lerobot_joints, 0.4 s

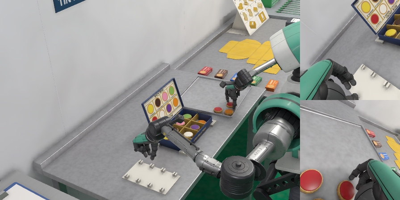R joints 87 75 -100 131 -141 87 -73, 425 -298 19, 0 0 -100, 73 -68 0, 34, tips 15 13 124, 15 81 125, 6 44 74, -10 40 66, -21 39 60. L joints 38 87 -28 112 88 -57 2, 486 359 130, 0 -1 -100, -93 36 -1, 14, tips 15 -32 124, 23 -62 126, 7 -61 125, -10 -40 66, -21 -39 59. Torso joints 254. Base. Camera -230 1365 1089, 49 -71 -50, -84 -53 -7
{"right_j1.pos": 87.1, "right_j2.pos": 74.6, "right_j3.pos": -99.6, "right_j4.pos": 131.3, "right_j5.pos": -140.9, "right_j6.pos": 87.0, "right_j7.pos": -73.5, "right_grip.pos": 36, "right_thumb_x.pos": 14.7, "right_thumb_y.pos": 13.1, "right_thumb_z.pos": 124.2, "right_index_x.pos": 15.4, "right_index_y.pos": 81.4, "right_index_z.pos": 125.4, "right_middle_x.pos": 6.2, "right_middle_y.pos": 43.5, "right_middle_z.pos": 73.8, "right_ring_x.pos": -10.2, "right_ring_y.pos": 40.2, "right_ring_z.pos": 65.9, "right_little_x.pos": -21.2, "right_little_y.pos": 38.8, "right_little_z.pos": 59.8, "left_j1.pos": 37.9, "left_j2.pos": 87.2, "left_j3.pos": -27.9, "left_j4.pos": 111.5, "left_j5.pos": 88.0, "left_j6.pos": -56.8, "left_j7.pos": 2.3, "left_grip.pos": 15, "left_thumb_x.pos": 15.1, "left_thumb_y.pos": -32.3, "left_thumb_z.pos": 124.4, "left_index_x.pos": 23.3, "left_index_y.pos": -61.8, "left_index_z.pos": 125.7, "left_middle_x.pos": 6.6, "left_middle_y.pos": -61.4, "left_middle_z.pos": 125.4, "left_ring_x.pos": -9.7, "left_ring_y.pos": -40.4, "left_ring_z.pos": 65.7, "left_little_x.pos": -21.1, "left_little_y.pos": -39.5, "left_little_z.pos": 59.4, "t1.pos": 253.6, "forward.pos": 0.0, "left.pos": 0.0, "turn_left.pos": 0.0}

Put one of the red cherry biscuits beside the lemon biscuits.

{"right_j1.pos": 87.0, "right_j2.pos": 74.5, "right_j3.pos": -99.7, "right_j4.pos": 131.2, "right_j5.pos": -141.0, "right_j6.pos": 86.9, "right_j7.pos": -73.4, "right_grip.pos": 26, "right_thumb_x.pos": 14.7, "right_thumb_y.pos": 17.0, "right_thumb_z.pos": 124.2, "right_index_x.pos": 15.1, "right_index_y.pos": 77.3, "right_index_z.pos": 125.5, "right_middle_x.pos": 6.3, "right_middle_y.pos": 43.5, "right_middle_z.pos": 74.0, "right_ring_x.pos": -10.2, "right_ring_y.pos": 40.3, "right_ring_z.pos": 65.8, "right_little_x.pos": -21.2, "right_little_y.pos": 38.8, "right_little_z.pos": 58.8, "left_j1.pos": 37.9, "left_j2.pos": 87.1, "left_j3.pos": -27.9, "left_j4.pos": 111.5, "left_j5.pos": 87.9, "left_j6.pos": -56.8, "left_j7.pos": 2.3, "left_grip.pos": 15, "left_thumb_x.pos": 15.2, "left_thumb_y.pos": -32.4, "left_thumb_z.pos": 124.4, "left_index_x.pos": 23.3, "left_index_y.pos": -61.4, "left_index_z.pos": 125.8, "left_middle_x.pos": 6.6, "left_middle_y.pos": -61.5, "left_middle_z.pos": 125.4, "left_ring_x.pos": -9.7, "left_ring_y.pos": -40.4, "left_ring_z.pos": 65.6, "left_little_x.pos": -20.9, "left_little_y.pos": -39.5, "left_little_z.pos": 59.4, "t1.pos": 253.5, "forward.pos": 0.0, "left.pos": -0.1, "turn_left.pos": 0.0}
